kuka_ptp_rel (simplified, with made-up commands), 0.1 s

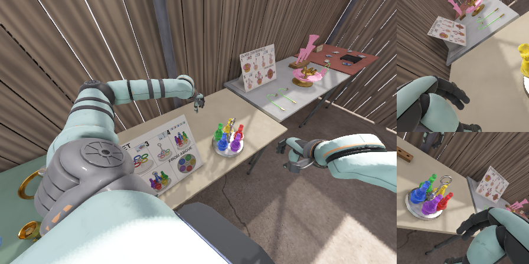R joints 88 53 -82 126 75 -75 93, 412 -38 283, 0 0 -100, 86 51 0, 38, tips 12 14 105, 20 65 106, 6 64 105. L joints 46 78 -53 100 72 -62 68, 525 388 213, 0 0 -100, -99 -13 0, 34, tips 13 -16 105, 20 -62 105, 5 -63 105. Torso joints 328. Base. Head 37 47. Camera 81 49 675, 51 40 -76, 59 -80 -3

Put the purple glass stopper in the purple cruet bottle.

END
